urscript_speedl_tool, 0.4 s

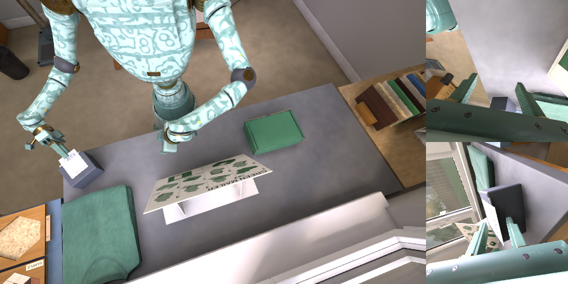R -633 794 251, 68 34 -66, -25 94 23, 36. L -211 752 295, -51 85 11, 1 14 -99, 74. Base. Camera 872, 0 93 37, 100 0 0

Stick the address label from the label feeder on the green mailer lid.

speedl(in_tool([-0.001, -0.001, 0.000, 0.00, 0.00, 0.00]), a=5) # right
rq_move(253) # right
speedl(in_tool([0.000, 0.000, 0.000, 0.00, 0.00, 0.00]), a=5) # left
rq_move(83) # left
set_base([0.000, 0.000, 0.000])
